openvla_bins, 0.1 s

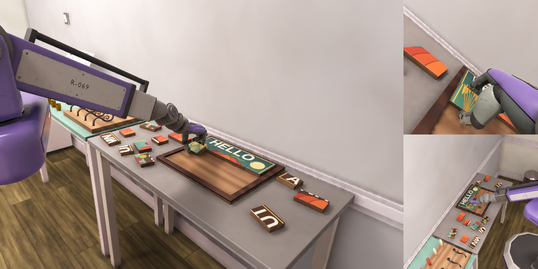R -24 46 1138, 13 84 53, 70 -46 54, 47, tips 15 15 122, 24 77 123, 6 77 123, -8 28 65, -17 31 57. Base. Camera 1258, 2 -92 -40

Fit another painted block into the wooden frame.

128 128 128 128 128 128 132 128 128 128 128 128 128 128 128 128 127 127 128 128 128 128 128 128 128
